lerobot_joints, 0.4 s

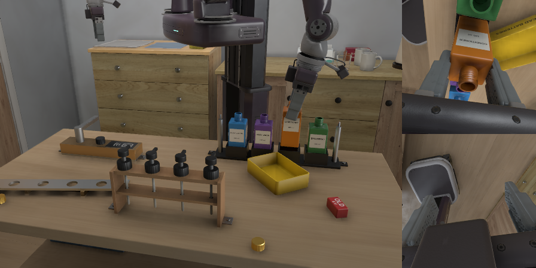R joints 35 19 27 103 0 31 -35, 354 -392 262, 0 0 -100, 0 -100 0, 94. L joints 112 30 48 83 14 32 -159, -32 494 143, 20 -14 -97, 57 82 -1, 48. Torso joints 842. Base. Camera 516 1260 453, -33 -87 -38, -93 36 -2
{"right_j1.pos": 34.7, "right_j2.pos": 18.8, "right_j3.pos": 27.3, "right_j4.pos": 103.2, "right_j5.pos": 0.0, "right_j6.pos": 30.8, "right_j7.pos": -34.6, "right_grip.pos": 100, "left_j1.pos": 112.0, "left_j2.pos": 29.5, "left_j3.pos": 47.8, "left_j4.pos": 83.3, "left_j5.pos": 14.0, "left_j6.pos": 32.0, "left_j7.pos": -159.3, "left_grip.pos": 51, "t1.pos": 841.9, "forward.pos": 0.0, "left.pos": 0.0, "turn_left.pos": 0.0}

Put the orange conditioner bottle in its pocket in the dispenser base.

{"right_j1.pos": 34.7, "right_j2.pos": 18.8, "right_j3.pos": 27.3, "right_j4.pos": 103.2, "right_j5.pos": 0.0, "right_j6.pos": 30.8, "right_j7.pos": -34.6, "right_grip.pos": 100, "left_j1.pos": 112.2, "left_j2.pos": 34.7, "left_j3.pos": 49.3, "left_j4.pos": 79.8, "left_j5.pos": 16.0, "left_j6.pos": 28.7, "left_j7.pos": -161.7, "left_grip.pos": 46, "t1.pos": 841.9, "forward.pos": 0.2, "left.pos": -0.1, "turn_left.pos": 0.0}
